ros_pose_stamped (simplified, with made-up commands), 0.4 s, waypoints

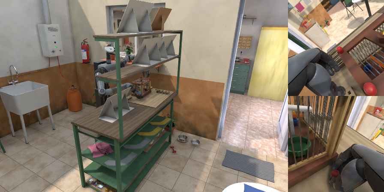R 531 6 933, -19 29 -94, 84 54 0, 13, tips 17 33 123, 25 63 124, 6 62 124, -13 40 64. L 446 330 1135, -1 -1 -100, -100 1 1, 38, tips 17 -20 124, 26 -74 124, 6 -74 124, -13 -41 66. Base. Camera 1816 -1952 1857, -49 80 -36, 85 52 0
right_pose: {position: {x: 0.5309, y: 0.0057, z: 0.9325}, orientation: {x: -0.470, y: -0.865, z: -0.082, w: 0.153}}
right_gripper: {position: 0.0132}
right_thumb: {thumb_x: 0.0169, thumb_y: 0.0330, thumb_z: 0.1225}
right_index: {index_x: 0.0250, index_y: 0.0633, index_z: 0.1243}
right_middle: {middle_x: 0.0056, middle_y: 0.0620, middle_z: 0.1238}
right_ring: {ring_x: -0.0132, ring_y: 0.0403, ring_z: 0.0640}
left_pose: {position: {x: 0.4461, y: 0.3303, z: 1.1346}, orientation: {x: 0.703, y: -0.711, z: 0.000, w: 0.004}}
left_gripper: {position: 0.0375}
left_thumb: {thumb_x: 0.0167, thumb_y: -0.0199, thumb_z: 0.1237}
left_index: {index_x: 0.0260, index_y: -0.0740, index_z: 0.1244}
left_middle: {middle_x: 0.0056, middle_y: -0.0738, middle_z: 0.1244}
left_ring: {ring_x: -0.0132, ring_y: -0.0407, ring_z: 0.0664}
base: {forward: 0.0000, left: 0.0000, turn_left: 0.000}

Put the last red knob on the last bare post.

right_pose: {position: {x: 0.5332, y: -0.0006, z: 0.9533}, orientation: {x: -0.463, y: -0.869, z: -0.081, w: 0.153}}
right_gripper: {position: 0.0000}
right_thumb: {thumb_x: 0.0179, thumb_y: 0.0400, thumb_z: 0.1210}
right_index: {index_x: 0.0241, index_y: 0.0564, index_z: 0.1225}
right_middle: {middle_x: 0.0056, middle_y: 0.0587, middle_z: 0.1222}
right_ring: {ring_x: -0.0132, ring_y: 0.0404, ring_z: 0.0591}
left_pose: {position: {x: 0.4944, y: 0.3871, z: 1.0701}, orientation: {x: 0.795, y: -0.607, z: -0.001, w: 0.000}}
left_gripper: {position: 0.0404}
left_thumb: {thumb_x: 0.0168, thumb_y: -0.0186, thumb_z: 0.1237}
left_index: {index_x: 0.0261, index_y: -0.0747, index_z: 0.1244}
left_middle: {middle_x: 0.0056, middle_y: -0.0748, middle_z: 0.1243}
left_ring: {ring_x: -0.0132, ring_y: -0.0408, ring_z: 0.0660}
base: {forward: 0.0000, left: -0.0001, turn_left: 0.000}
